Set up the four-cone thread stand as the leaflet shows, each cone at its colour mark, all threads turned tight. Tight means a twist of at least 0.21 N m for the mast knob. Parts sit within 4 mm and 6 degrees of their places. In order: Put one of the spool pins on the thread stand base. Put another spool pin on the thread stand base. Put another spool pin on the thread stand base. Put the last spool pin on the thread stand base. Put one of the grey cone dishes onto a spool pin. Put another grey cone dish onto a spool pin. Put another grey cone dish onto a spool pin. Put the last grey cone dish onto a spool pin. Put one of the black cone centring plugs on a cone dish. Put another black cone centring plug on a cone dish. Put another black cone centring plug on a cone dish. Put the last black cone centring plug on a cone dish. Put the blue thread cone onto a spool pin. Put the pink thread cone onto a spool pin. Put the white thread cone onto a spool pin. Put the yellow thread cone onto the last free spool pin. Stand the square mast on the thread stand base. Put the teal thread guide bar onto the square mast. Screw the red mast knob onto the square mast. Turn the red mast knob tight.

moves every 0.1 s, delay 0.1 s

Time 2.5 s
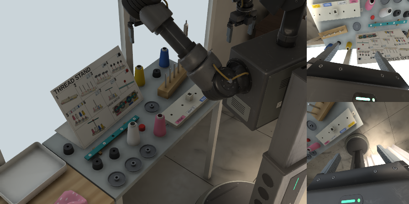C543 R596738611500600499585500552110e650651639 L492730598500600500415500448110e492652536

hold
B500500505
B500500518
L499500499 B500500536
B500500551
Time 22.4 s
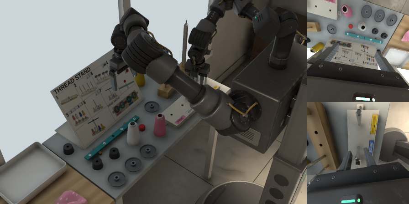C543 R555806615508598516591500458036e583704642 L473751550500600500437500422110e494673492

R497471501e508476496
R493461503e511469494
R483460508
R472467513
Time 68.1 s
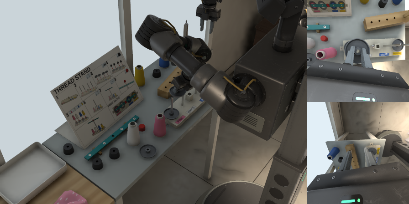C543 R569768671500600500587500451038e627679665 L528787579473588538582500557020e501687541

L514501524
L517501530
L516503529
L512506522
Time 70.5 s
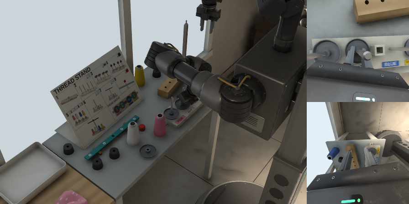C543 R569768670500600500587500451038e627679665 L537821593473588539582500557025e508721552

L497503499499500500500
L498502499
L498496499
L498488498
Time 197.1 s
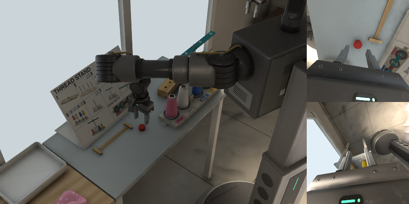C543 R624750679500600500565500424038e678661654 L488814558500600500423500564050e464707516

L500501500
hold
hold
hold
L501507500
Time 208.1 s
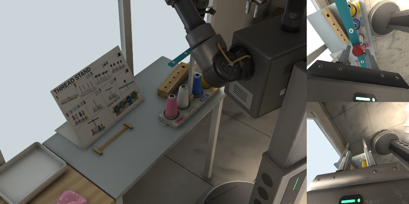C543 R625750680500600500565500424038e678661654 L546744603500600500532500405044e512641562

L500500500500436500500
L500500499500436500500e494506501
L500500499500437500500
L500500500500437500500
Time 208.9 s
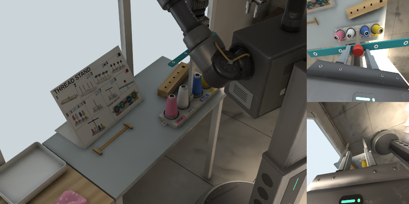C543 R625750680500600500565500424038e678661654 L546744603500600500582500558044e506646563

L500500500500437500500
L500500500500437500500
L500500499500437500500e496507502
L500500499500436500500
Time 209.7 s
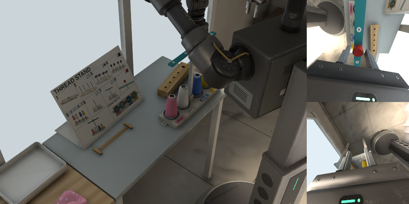C543 R625750680500600500565500424038e678661654 L546744603500600501429500571044e503652564

L501500500499442500500
L500500500500453500500e498504501
L500500500500469500478
L500500499500484500500
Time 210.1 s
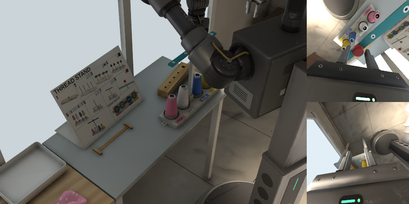C543 R625750680500600500565500424038e678661654 L546744604500600500400500505044e502655565

hold
hold
hold
hold
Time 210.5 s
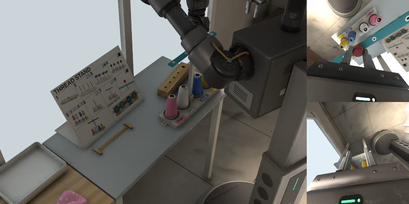C543 R625750679500600500565500424038e678661654 L546744603500600500400500497031e502655565

L500500500500508500500
L500500500500521500500
L500500500500537500500
L500500500500551500500e503493498
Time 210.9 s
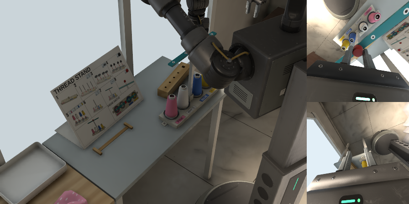C543 R625750679500600500565500424038e678661654 L546744603500600500401500515031e502655565

L500500500500560500500
L500500500500564500500
L500500500500565500500e503492498
L500500500500564500500
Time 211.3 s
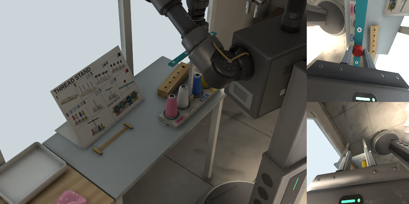C543 R625750679500600500565500424038e678661654 L546744603500600500443500582031e503653565

L500500500500565500500
L500500500500564500500e504492497
L500500500500564499500
L500500499500565500500
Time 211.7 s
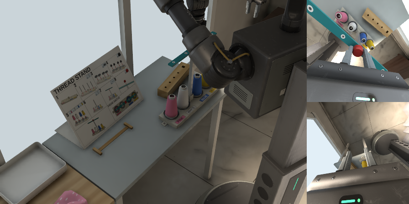C543 R625750679500600500565500424038e678661654 L546744604500600500528500596031e505650564

L501500499500564500500e505492498
L500500500500564500500
L500500500500564500500
L500500500500565500500e505491498
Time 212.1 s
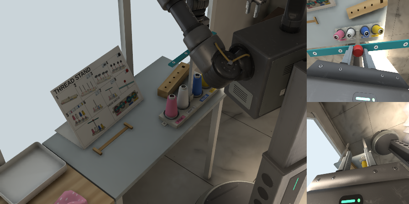C543 R625750679500600500565500424038e678661654 L546744603500600500592500540031e507647563

L500500500500565500500
L500500500500564500500
L500500499500565500500e506492498
L500500499500564500500
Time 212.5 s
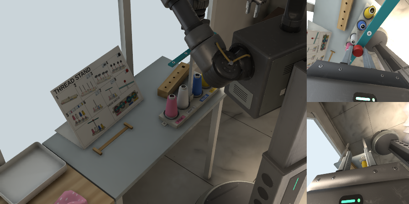C543 R625750679500600500565500424038e678661654 L546744603500600500589500454031e509644563

L500500500500564500500
L500500500500565500500e507492498
L500500500500564500500
L500500500500564500500
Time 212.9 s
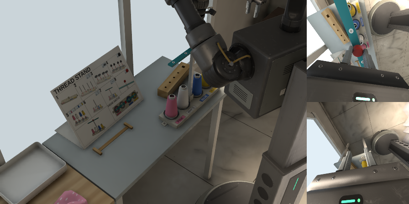C543 R625750679500600500565500424038e678661654 L546744603500600500520500402031e512641562

L500500500500565500500e508492498
L500500500500565500500
L500500500500559500500
L500500500500548500500
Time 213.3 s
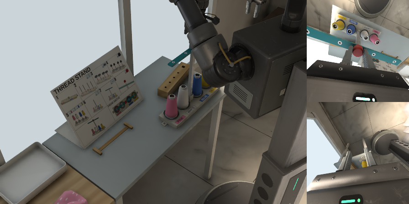C543 R625750679500600500565500424038e678661654 L546744603500600500438500422031e515638561

L500500500500532500500
L500500500500515500500
L500500500500505500500
hold
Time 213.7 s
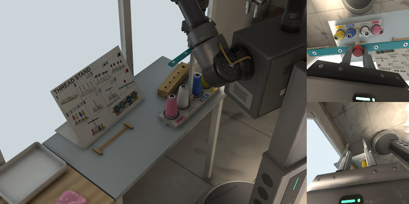C543 R625750679500600500565500424038e678661654 L546744603500600500413500450031e516636561

hold
L500500500500500500513
hold
hold
hold
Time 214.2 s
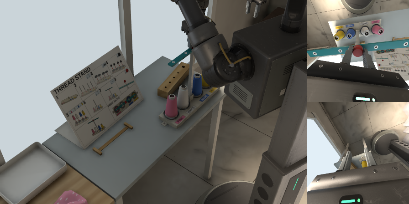C543 R625750679500600500565500424038e678661654 L546744603500600500413500451038e516636561

hold
hold
L500500499500497500500
L500500499500486500500e500499499
L500500500500472500500
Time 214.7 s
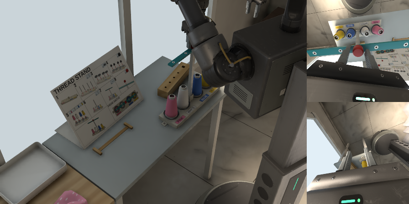C543 R625750680500600500565500424038e678661654 L546744603500600500414500448044e516637561

L500500500500456500500
L500500500500444500500
L500500500500438500500e492506501
L500500500500436500500
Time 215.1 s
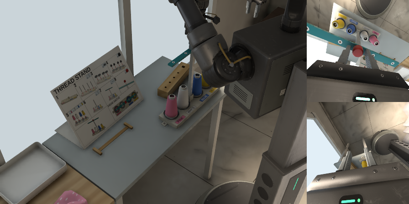C543 R625750680500600500565500424038e678661654 L546744603500600500461500408044e514638562

L500500500500435500500
L500500500500436500500e493506500
L500499500500436500500
L500500499500436500500
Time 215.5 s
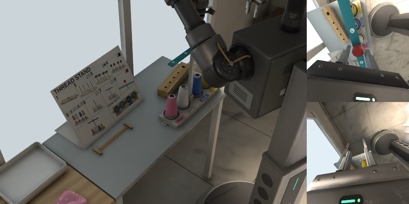C543 R625750680500600500565500424038e678661654 L546744603500600499547500412044e511641562

L500500500500435500500
L500500500500435500500e494506501
L500500500500435500500
L500500499500436500500
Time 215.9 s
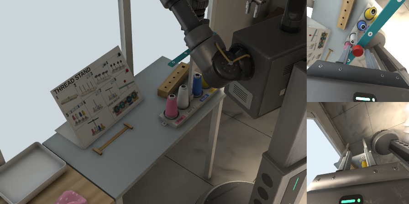C543 R625750679500600500565500424038e678661654 L546744603500600500595500470044e508644563

L500500499500435500500e494507501
L500500500500435500500
L500500500500436500500
L500500500500436500500e496507502
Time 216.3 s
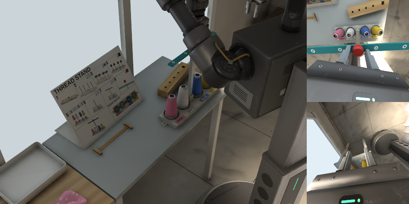C543 R625750679500600500565500424038e678661654 L546744603500600500577500564044e506647563

L500500500500436500500
L500500500499435500500
L500500500499435500500e497507502
L500500500500436500500
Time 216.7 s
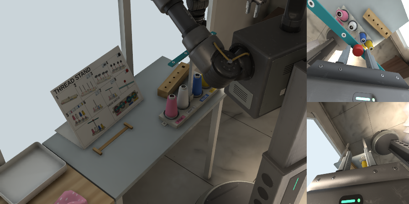C543 R625750679500600500565500424038e678661654 L546744603500600500499500600044e504650564

L500499500500436500500
L500500499500436500500e496506501
L500500499500436500500
L500500499500438500500
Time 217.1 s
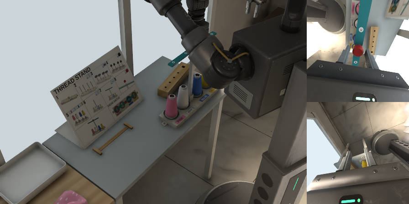C543 R625750680500600500565500424038e678661654 L546744603500600500422500563044e503653564

L500500500500446500500
L500500500500459500478e499503501
L500500500500476500500
hold
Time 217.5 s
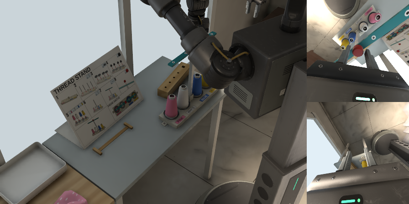C543 R625750680500600500565500424038e678661654 L546744603500600500400500501044e502655565

hold
hold
hold
L500500500500502500500
L500500500500514500500
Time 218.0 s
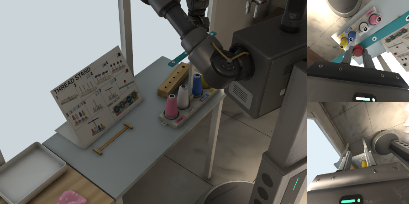C543 R625750680500600500565500424038e678661654 L546744603499600500400499497030e502655565

L500500500500528500500
L500500499500544500500
L500500499500556500500e503493498
L500500500500562500500
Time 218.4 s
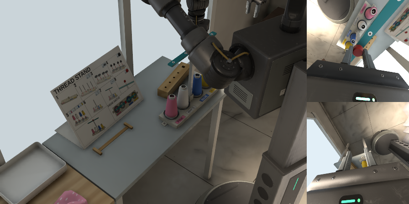C543 R625750680500600500565500424038e678661654 L546744603500600500409500541030e502655565

L500500500500564500500
L500500500500565500500e505492499
L500500500500565500500
L501500500500565500500
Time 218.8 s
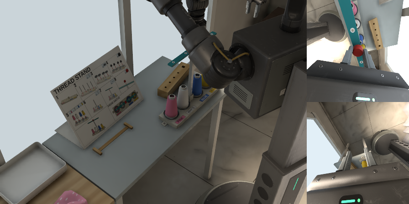C543 R625750679500600500565500424038e678661654 L546744603500600500473500596030e503652564

L500500499500564500500e505492498
L500500500500565500500
L500500499500565500500
L500500500500564500500e506492499
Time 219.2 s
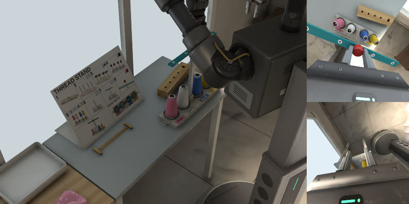C543 R625750679500600500565500424038e678661654 L546744603500600500558500581030e505649563

L500500500500564500500
L500500500501565500500
L500500500501564500500e506492498
L500500500501565500500
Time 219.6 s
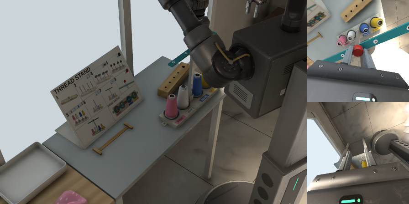C543 R625750679500600500565500424038e678661654 L546744603500600500600500508030e507646563

L500500500500565500500
L500500500500564500500e506493498
L500500500500564500500
L500500500500565500500
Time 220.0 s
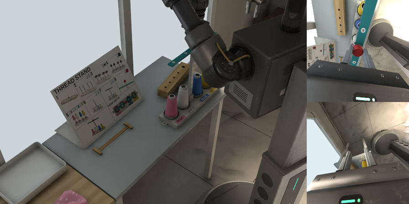C543 R625750680500600500565500424038e678661654 L546744603500600500569500428030e510643562

L500500499500564500500e507492499
L500500500500564500500
L500500500500564500500
L500500500500565500500e509492498
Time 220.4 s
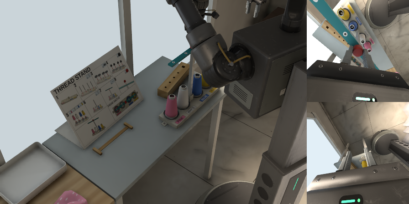C543 R625750680500600500565500424038e678661654 L546744603500600500499500400030e513640562

L500501500500563500500
L500500500500553500500
L500500500500541500500
L500500500500524500500
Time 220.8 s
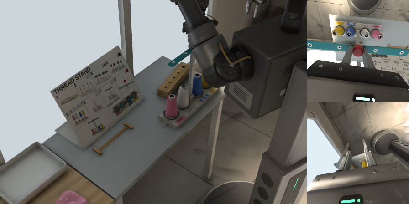C543 R625750679500600500565500424038e678661654 L546744603500600500421499439030e516637561

hold
L500500499501502500500
hold
hold
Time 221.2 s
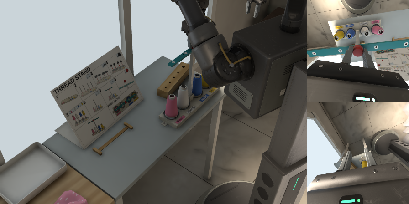C543 R625750680500600500565500424038e678661654 L546744603499600500413499451030e516637561

hold
L500500500500500500514
hold
hold
L500500500
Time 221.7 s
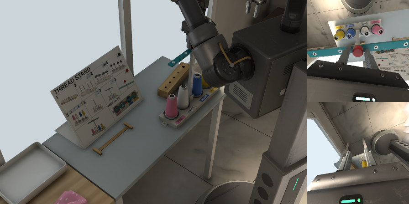C543 R625750680500600500565500424038e678661654 L546744603499600500413499451044e516637561

L500500500500493499500
L500500500500480499500e498501500
L500500500500463500500
L500500500500449500500
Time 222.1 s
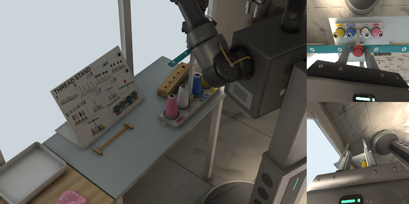C543 R625750680500600500565500424038e678661654 L546744603500600500423500436044e515637561

L500500500500440500500
L499500500500436500500e493506501
L499500500500435500500
L500500500500436500500
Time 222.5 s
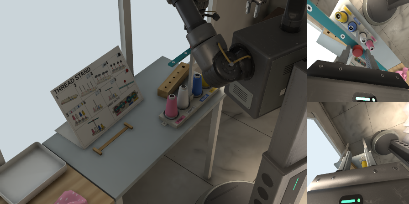C543 R625750680500600500565500424038e678661654 L546744603500600500494500400044e513639562

L501500500500436500500
L501500500500436500500e494507501
L500500500500435500500
L500500499500436500500
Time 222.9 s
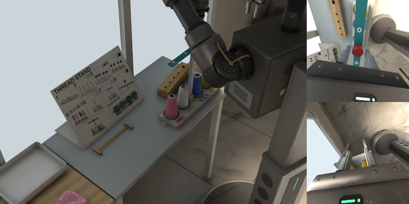C543 R625750680500600500565500424038e678661654 L546744604500600500573500432044e510643562

L500500499500435500500e494506501
L500500500500436500500
L500500500500436500500
L500500500500436500500e494507501
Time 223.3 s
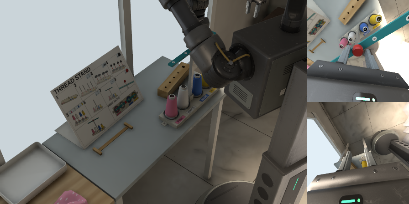C543 R625750679500600500565500424038e678661654 L546744603500600500600500503044e508645563

L500500500500436500500
L500500500500436500500
L500500499500436500500e496507502
L500500500500436500500
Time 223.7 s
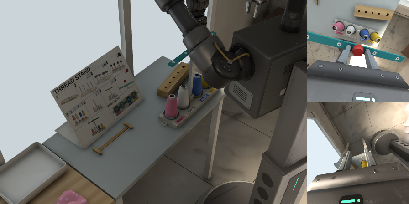C543 R625750679500600500565500424038e678661654 L546744603500600500552500585044e505649564

L500500500500436500500
L500500500500436500500e496507501
L500500500500435500500
L500500500500436500500
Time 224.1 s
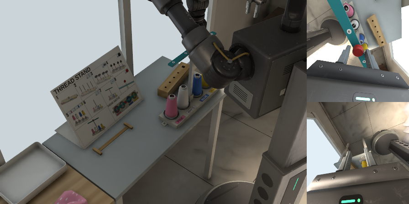C543 R625750680500600500565500424038e678661654 L546744603500600500467500595044e504652564

L500500500500436499500e496506501
L500500499500436499500
L500500499500441500500
L500500499500452500500
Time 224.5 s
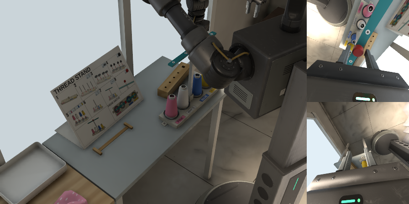C543 R625750680500600500565500424038e678661654 L546744603500600500406500535044e502654565

L500500500500468500478
hold
L500500500500496500500
hold
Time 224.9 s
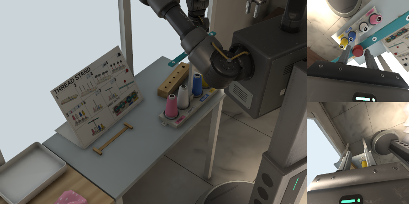C543 R625750680500600500565500424038e678661654 L546744603500600500400500498043e501656565

hold
hold
L500500500500507500500e502496499
L500500500500520500500
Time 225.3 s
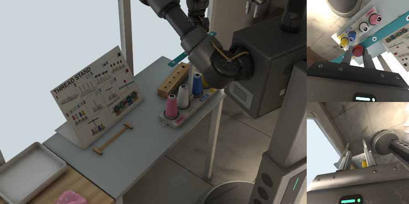C543 R625750679500600500565500424038e678661654 L546744603500600500400500498031e501656565

L500500500500537500500
L500500500500551500500
L500500500500560500500e504492498
L500500499500564500500
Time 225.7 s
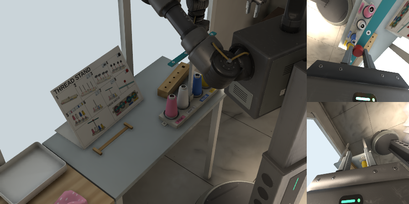C543 R625750679500600500565500424038e678661654 L546744603500600500409500541031e502655565

L501500499500564500500
L501500500500564500500e504492499
L500500500500565500500
L500500500500565500500
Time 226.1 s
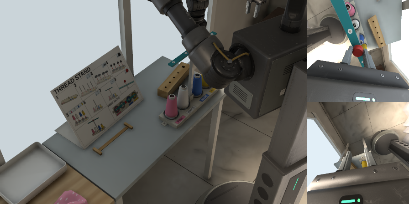C543 R625750680500600500565500424038e678661654 L546744603500600500484500599031e503652564

L500500500500564500500
L500500500500564500500e506491498
L500500500500565500500
L500500499501565500500
